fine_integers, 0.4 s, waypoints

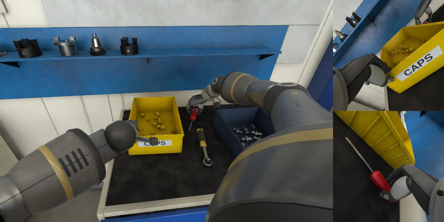R 585 -700 825, 11 -23 -97, 91 42 0, 24, tips 14 21 105, 18 58 105, 4 58 105, -10 57 103, -24 54 91. L 622 -340 881, 22 -22 -95, -67 67 -31, 0, tips 12 -33 104, 20 -43 106, 5 -44 105, -9 -36 47, -18 -35 42. Camera 267 -70 1263, 53 -67 -53, -78 -62 0
58517,-69967,82468,15731,24610,-1981,2421,1354,2128,10459,1813,5848,10525,381,5770,10511,-1045,5664,10268,-2351,5399,9135,62209,-33993,88092,-11405,27619,-4350,0,1243,-3301,10408,1988,-4331,10572,534,-4419,10510,-883,-3585,4683,-1837,-3526,4236

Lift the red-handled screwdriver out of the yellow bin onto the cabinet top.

58524,-69941,82478,15635,24726,-1980,2863,1244,1919,10460,1813,6048,10525,380,6022,10513,-1045,5976,10269,-2351,5653,9135,62219,-33965,88095,-11399,27605,-4384,0,1784,-6313,8700,1546,-2647,9746,409,-2969,9634,-852,-3561,4698,-1808,-3525,4235
